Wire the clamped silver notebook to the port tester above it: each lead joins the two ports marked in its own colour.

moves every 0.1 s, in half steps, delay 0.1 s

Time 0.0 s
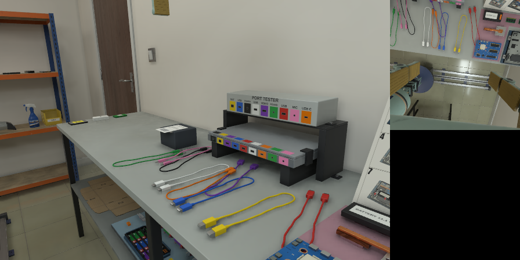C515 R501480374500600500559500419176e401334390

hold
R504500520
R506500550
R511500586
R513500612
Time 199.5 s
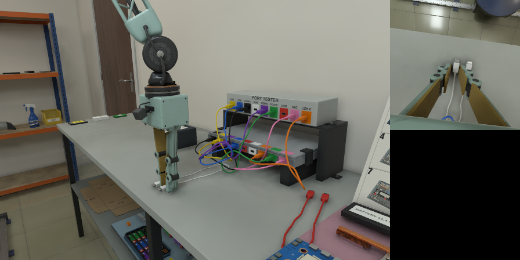C515 R481581426500600500441500581024e419397417

hold
R500500500500500500484
hold
hold
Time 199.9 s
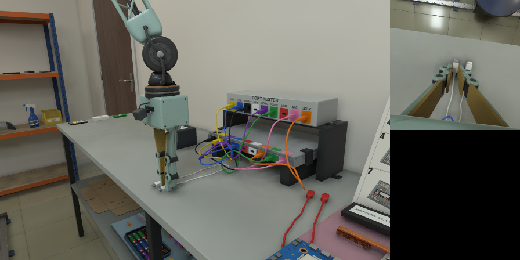C515 R481582426500600500441500581015e419397417

hold
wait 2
R500470500
R500440500500494500500
R502412501500468500500
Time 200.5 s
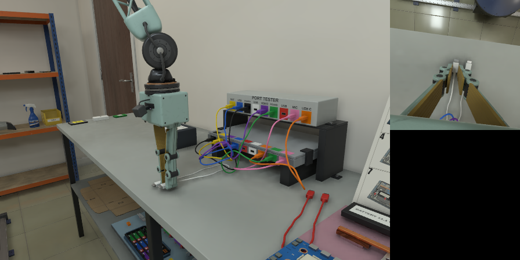C515 R481573426501600500437501578014e414393416

R507406504499442502500
R513408504499426502500
R521420506499422502500
R528432507501420503500
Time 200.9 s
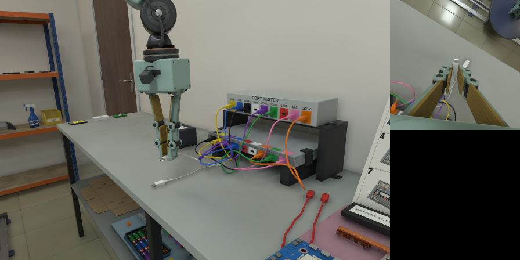C515 R484553427500600500406500533014e402385415

R531436509501420503500
R538442510500420500500
R538446512500420500500
R542452514500420500500
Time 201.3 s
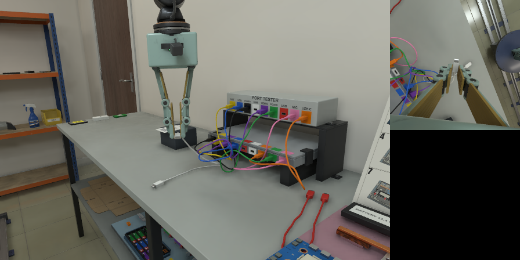C515 R492541429500600500404500472014e400384415

R547458514500420500500
R553466515500420500500
R558472518501420498500
R562478520501418498500
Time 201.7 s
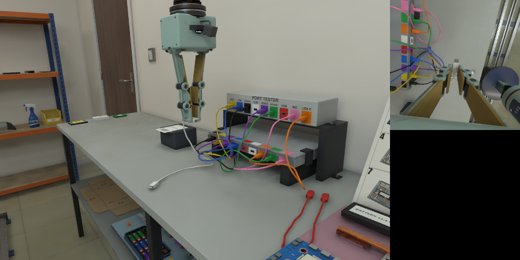C515 R503533433499600500437500422014e403386417

R566488520501416498500
R570496521501416498500
R572498522501416498500
R573500523501418498500
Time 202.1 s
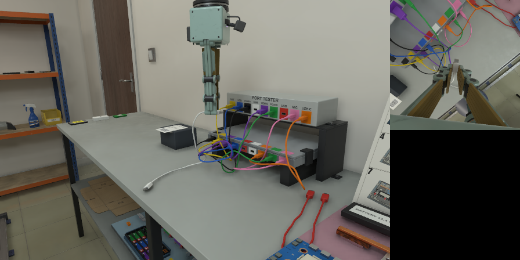C515 R518531437499600500497500400015e414393419

R578504523502418496500
R580504524502420496500
R574502521502430496500
R564502519500444496500
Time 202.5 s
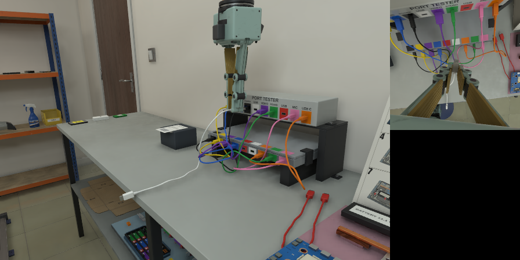C515 R533531442498600500547501412015e426404422

R539502511500466496500
R515502505
hold
hold
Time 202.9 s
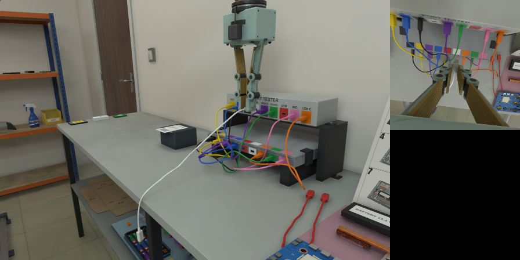C515 R538531443500600500560500420015e429406423

hold
hold
hold
hold
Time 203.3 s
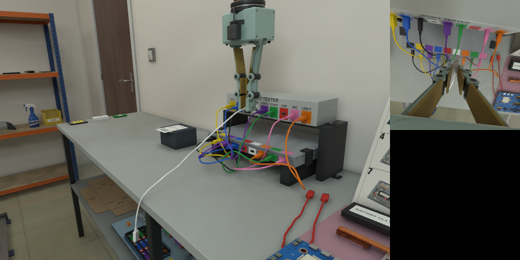C515 R538531443500600500559500420015e429406423

hold
hold
hold
hold
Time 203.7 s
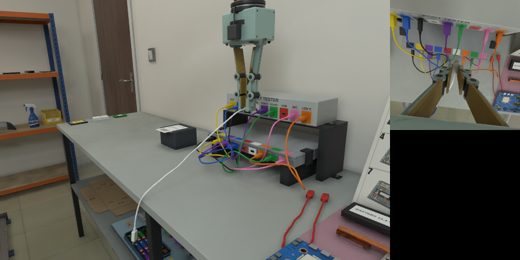C515 R538531443500600500559500420015e429406423

hold
R482520487
R467544477
R474572480
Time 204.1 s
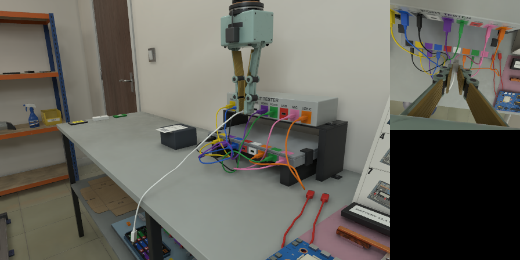C515 R535536441500600500559500420015e428405422

R489590490
R499590497
R500572500
R503552504
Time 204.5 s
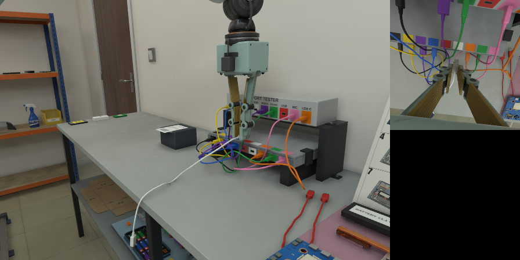C515 R533554439499600500559500420015e433410423

R506542505
R504522504
R502508501
hold
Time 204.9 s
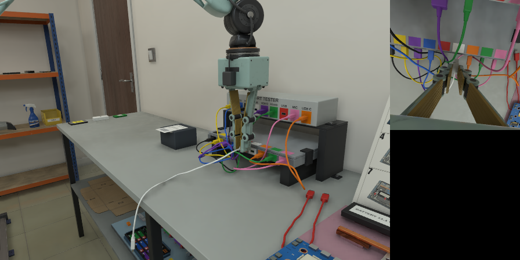C515 R534560440500600500559500420015e436413423

hold
hold
hold
hold
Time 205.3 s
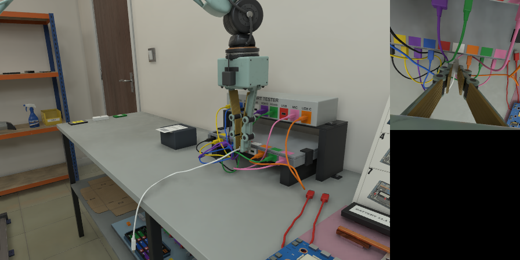C515 R534560440500600500559500420014e435413423

hold
hold
hold
hold
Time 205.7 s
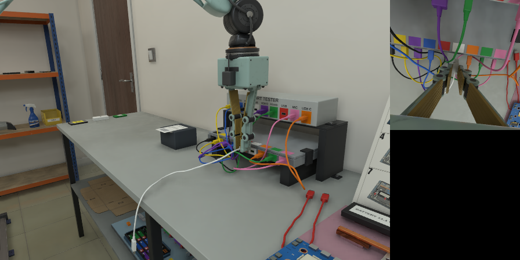C515 R534560440500600500559500420014e435413423

hold
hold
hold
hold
